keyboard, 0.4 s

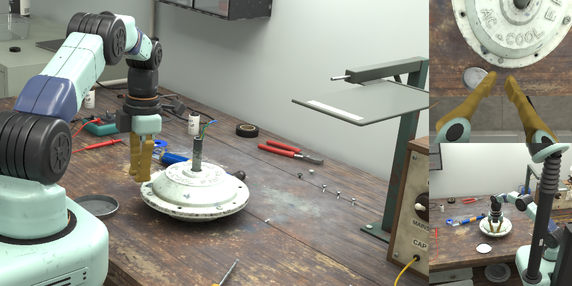R -105 499 1155, 0 100 0, 42 0 -91, 16. Camera 599, 2 35 94, 100 -7 0

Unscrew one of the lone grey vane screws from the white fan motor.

> d8 f25 w7
